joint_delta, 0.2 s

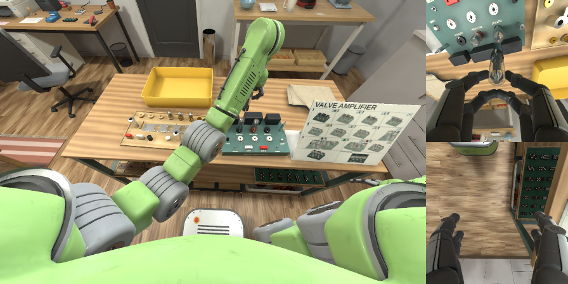R joints 71 -15 83 48 114 155 41, 217 -594 868, 0 0 -100, 100 3 0, 126, tips 18 -74 147, 18 74 147, -18 74 147, -18 -74 147. L joints -35 41 47 43 115 145 50, 603 -134 1046, 33 -8 -94, 24 97 0, 23, tips 18 19 146, 18 -20 146, -18 -5 142, -18 5 142. Torso joints 628. Base. Camera 101 0 1459, 52 2 -86, 4 -100 0

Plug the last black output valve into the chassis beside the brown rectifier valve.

R500500500499500500500500i500500500m500500500r500500500 L453572412491521454580485t500472486i500541477m500526483r500474483 B500500500
